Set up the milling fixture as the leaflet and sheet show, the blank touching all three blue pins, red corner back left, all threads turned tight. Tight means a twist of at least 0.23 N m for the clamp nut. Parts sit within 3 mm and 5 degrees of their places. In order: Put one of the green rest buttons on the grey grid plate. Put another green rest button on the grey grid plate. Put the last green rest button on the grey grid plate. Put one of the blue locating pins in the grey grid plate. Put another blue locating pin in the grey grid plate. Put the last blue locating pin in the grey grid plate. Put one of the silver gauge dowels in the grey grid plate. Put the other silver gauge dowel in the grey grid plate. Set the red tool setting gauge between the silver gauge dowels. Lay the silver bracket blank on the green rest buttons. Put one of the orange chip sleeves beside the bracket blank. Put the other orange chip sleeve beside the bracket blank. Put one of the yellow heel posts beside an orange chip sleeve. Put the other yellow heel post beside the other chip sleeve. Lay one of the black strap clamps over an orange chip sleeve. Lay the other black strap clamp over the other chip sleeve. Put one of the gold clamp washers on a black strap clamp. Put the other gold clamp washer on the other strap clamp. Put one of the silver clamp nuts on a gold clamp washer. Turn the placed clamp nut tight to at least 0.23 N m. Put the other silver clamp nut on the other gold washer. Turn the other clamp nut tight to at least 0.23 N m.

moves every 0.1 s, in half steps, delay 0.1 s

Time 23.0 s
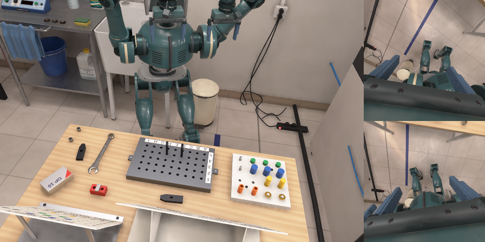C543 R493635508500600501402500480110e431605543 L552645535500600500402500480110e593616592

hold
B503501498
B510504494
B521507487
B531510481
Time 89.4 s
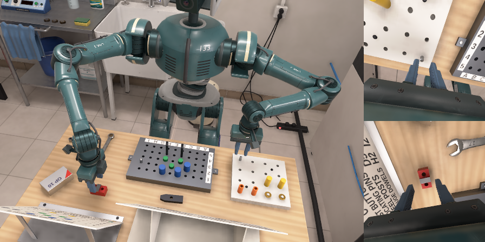C543 R437712388500600500516500599049e410627452 L569710428499600500401499515025e639648454

hold
hold
L500500500
L500502500
L502512501
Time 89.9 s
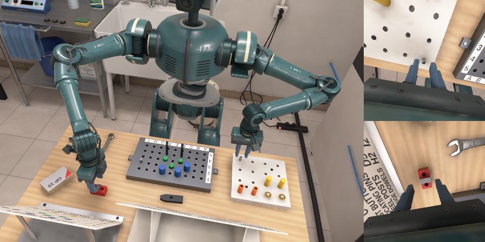C543 R437712388500600500516500599049e410627452 L569712428500600500401500515025e639649455

L502524501
L500528500
L500526500
L500516500
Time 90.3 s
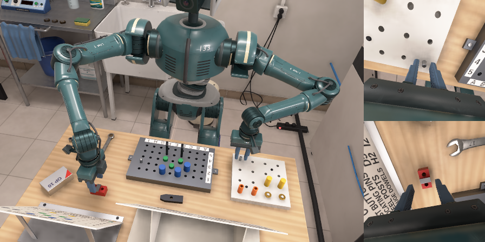C543 R437712388500600500516500599049e410627452 L569717428500600500401500515025e639650455

L500506500
hold
L500500500500500500475
hold
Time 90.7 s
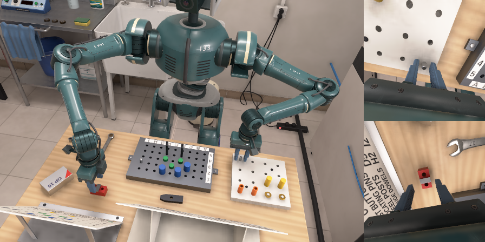C543 R437712388500600500516500599049e410627452 L569718428500600500401500515020e639651455

hold
hold
hold
hold
L500496500
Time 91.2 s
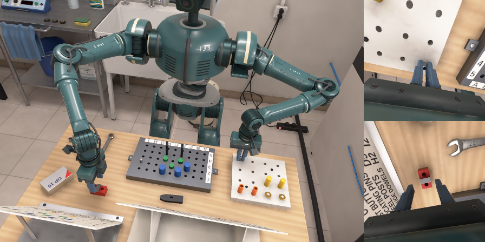C543 R437712388500600500516500599049e410627452 L569718428500600500401500515008e639651455

L500482500
L496464499
L473450496
L445448496e466500447
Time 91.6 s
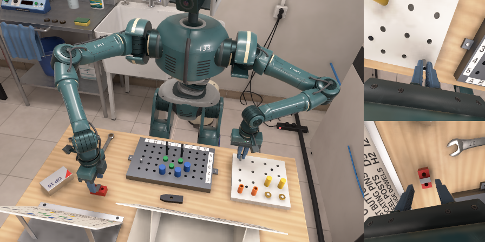C543 R437712388500600500516500599049e410627452 L569713427500600500401500515008e639650455

L418458492e443506421
L400472489
L390482490
L389486488
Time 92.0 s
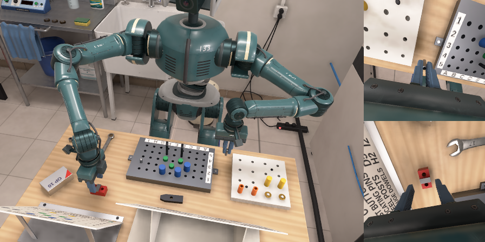C543 R437712388500600500516500599049e410627452 L551705426500600500401500515008e627651440

L389490488
L388494490
L389498491
L389498488
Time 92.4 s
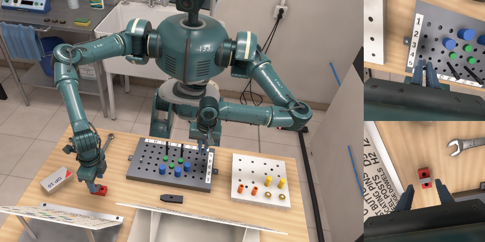C543 R437712388500600500516500599049e410627452 L527704423501600500401500515008e605654424

L387500487
L389504488
L390508490
L391512488
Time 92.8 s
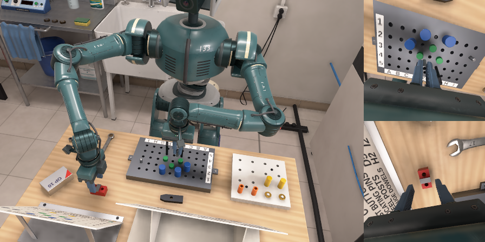C543 R437712388500600500516500599049e410627452 L503704421501600500401501515008e581655417

L396518489
L405524490
L432530492
L459530493
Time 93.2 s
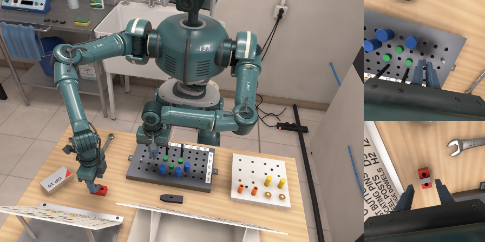C543 R437712388500600500516500599049e410627452 L482708419501600500401501515008e559656418

L483520496
hold
hold
hold
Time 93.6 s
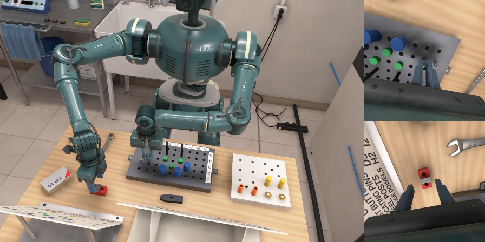C543 R437712388500600500516500599049e410627452 L478711418500600499401500515008e554657420

L501504498
L501508498
L501512498
L501512498
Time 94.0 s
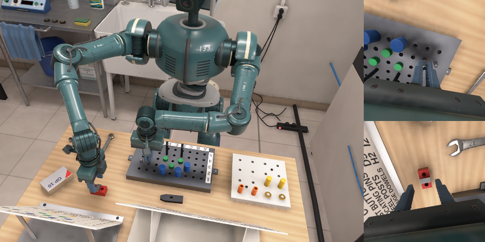C543 R437712388500600500516500599049e410627452 L478712418500600499401500515008e554658420

L501516498
L500520500
L500518500
L500514500
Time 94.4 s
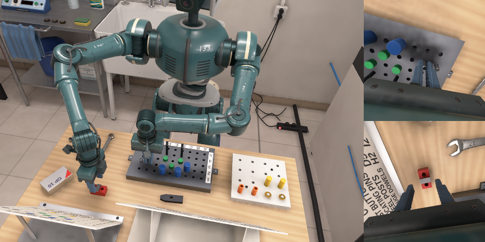C543 R437712388500600500516500599049e410627452 L478716418500600500401500515008e554660420

hold
hold
hold
R499512502
R501526503
